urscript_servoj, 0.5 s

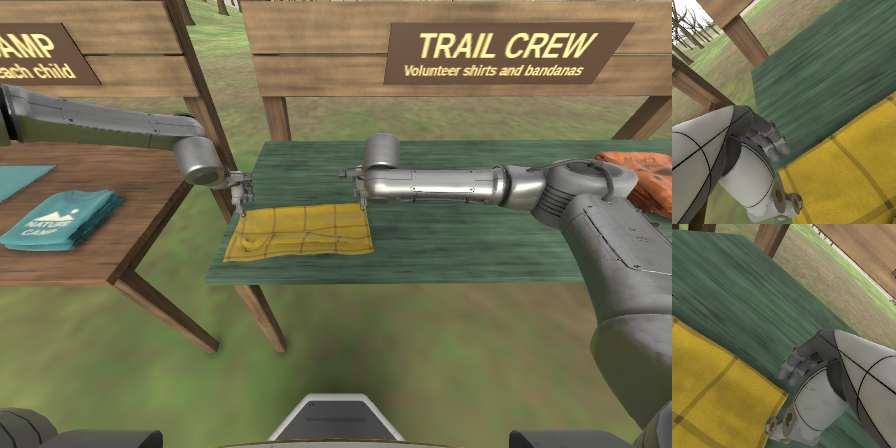R joints 73 45 -77 109 46 -75 80, 686 -75 858, -3 -1 -100, 100 9 -4, 50, tips 13 18 134, 25 83 135, 6 84 135, -11 84 132. L joints 99 68 -110 99 -111 44 -110, 656 276 858, -4 0 -100, -100 -8 4, 50, tips 13 -18 134, 25 -84 135, 6 -84 135, -11 -85 131. Torso joints 621. Base. Head 0 46. Camera 137 1 1320, 69 0 -72, 0 -100 0
servoj([1.2822, 0.7844, -1.3421, 1.8960, 0.8043, -1.3019, 1.4022]) # right
rq_move(133) # right
set_thumb([0.013, 0.018, 0.134]) # right
set_index([0.025, 0.083, 0.135]) # right
set_middle([0.006, 0.084, 0.135]) # right
set_ring([-0.011, 0.084, 0.132]) # right
servoj([1.7242, 1.1857, -1.9283, 1.7282, -1.9294, 0.7744, -1.9266]) # left
rq_move(132) # left
set_thumb([0.013, -0.018, 0.134]) # left
set_index([0.025, -0.084, 0.135]) # left
set_middle([0.006, -0.084, 0.135]) # left
set_ring([-0.011, -0.085, 0.131]) # left
set_torso([0.621])
set_base([0.000, 0.000, 0.0000])
set_head([-0.0002, 0.8029])

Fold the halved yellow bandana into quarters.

servoj([1.2645, 0.7908, -1.3425, 1.8770, 0.7579, -1.2681, 1.3975]) # right
rq_move(132) # right
set_thumb([0.013, 0.017, 0.134]) # right
set_index([0.025, 0.083, 0.136]) # right
servoj([1.7107, 1.1885, -1.9238, 1.7185, -1.9716, 0.7523, -1.9063]) # left
set_thumb([0.014, -0.018, 0.134]) # left
set_ring([-0.011, -0.084, 0.131]) # left
set_base([0.000, 0.000, 0.0001])
